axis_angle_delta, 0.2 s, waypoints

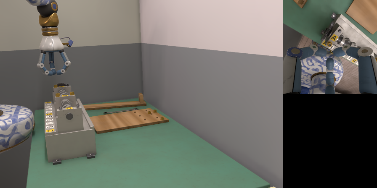R 318 131 195, -1 0 -100, 9 -100 0, 18, tips 0 -17 133, 15 8 132, -14 8 133. Base. Camera 306 -1027 353, 29 93 -22, 95 -30 -4

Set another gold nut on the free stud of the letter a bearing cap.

position: -0.4 0.0 -1.5; rotation: -0.18 0.50 0.85 5.5; gripper: 1.8; thumb: 0.0 0.0 -0.1; index: 0.0 0.0 0.0; middle: 0.0 0.0 0.0
base: 0.0 0.0 0.0
